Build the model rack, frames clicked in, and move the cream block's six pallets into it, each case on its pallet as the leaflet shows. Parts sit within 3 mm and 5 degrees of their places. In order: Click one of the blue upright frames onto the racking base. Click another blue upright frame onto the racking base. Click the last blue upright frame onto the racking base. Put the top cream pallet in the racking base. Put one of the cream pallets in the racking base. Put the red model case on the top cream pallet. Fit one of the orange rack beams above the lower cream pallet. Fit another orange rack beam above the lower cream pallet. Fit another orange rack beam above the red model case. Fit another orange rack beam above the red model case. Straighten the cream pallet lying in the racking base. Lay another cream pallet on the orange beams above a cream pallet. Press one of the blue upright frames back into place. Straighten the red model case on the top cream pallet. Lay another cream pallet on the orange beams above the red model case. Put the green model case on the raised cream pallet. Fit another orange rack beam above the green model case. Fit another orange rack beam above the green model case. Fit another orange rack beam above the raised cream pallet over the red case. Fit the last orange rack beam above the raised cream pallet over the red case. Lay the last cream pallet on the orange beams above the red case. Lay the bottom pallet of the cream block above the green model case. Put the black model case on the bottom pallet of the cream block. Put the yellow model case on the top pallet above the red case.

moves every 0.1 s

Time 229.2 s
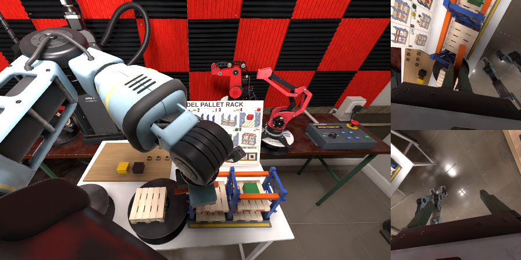C540 R619576237500600501590500456110e632545164 L504597301497596529514529405012e442525326 E527540

L537512479502514502500
L522519491501508501500
L507523503
L500520507
L499514506500500499500
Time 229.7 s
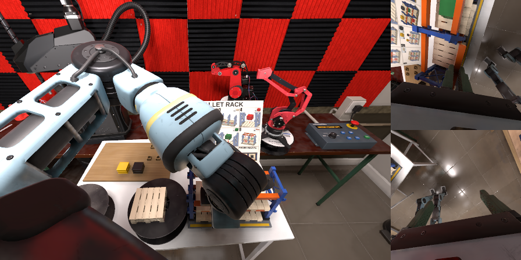C540 R619575237500600501590500456110e633545164 L514607297499595531501531405012e457530326 E527540

L499508503
hold
hold
hold
hold
L500500509499500500500
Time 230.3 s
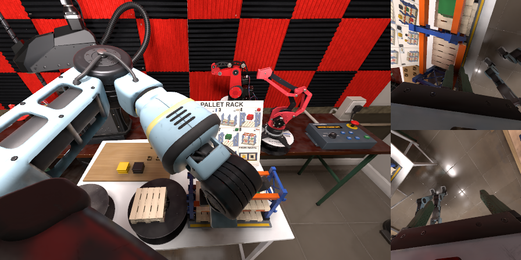C540 R619576237500600501590500456110e632545164 L514609298500595531501531405012e456532326 E527540

L499501517498500500500e488497501
L499503517e488499502
L499504512499500500500
L499504505
L500502500
